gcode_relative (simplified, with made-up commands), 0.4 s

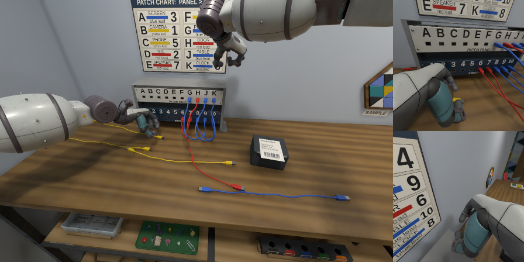R 978 -196 306, 53 9 -84, 17 -98 0, 14, tips 24 34 133, 26 83 135, 9 54 93. L 880 120 49, -6 -56 -83, -99 11 -1, 14, tips 24 -34 133, 26 -82 135, 8 -54 93. Base. Head -5 34. Camera 263 -8 460, 83 -7 -56, -9 -100 0

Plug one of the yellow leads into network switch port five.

T1 G91 G1 X0.0 Y0.0 Z0.0 A0.0 B0.0 C0.0 S14.2
T2 G91 G1 X-0.1 Y-0.1 Z-5.8 A0.0 B0.0 C0.0 S14.5
